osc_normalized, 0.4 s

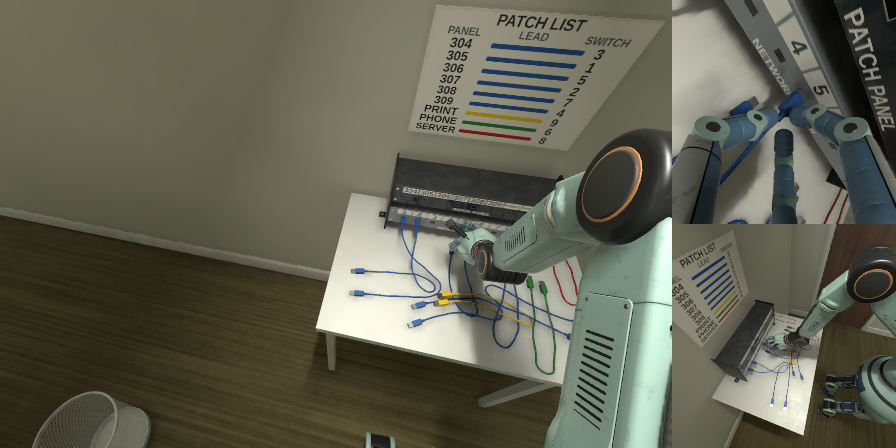R 594 -33 85, 75 0 -66, 32 -88 36, 13, tips 0 -14 146, 13 7 147, -12 7 147. Base. Camera 47 226 758, 61 13 -79, 21 -98 0

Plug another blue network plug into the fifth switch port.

[0.041, 0.002, -0.001, 0.000, 0.000, 0.000, 1.00, 0.000, 0.043, -0.022, -0.064, -0.031, -0.035, 0.063, -0.032, -0.035, 0.000, 0.000, 0.000]
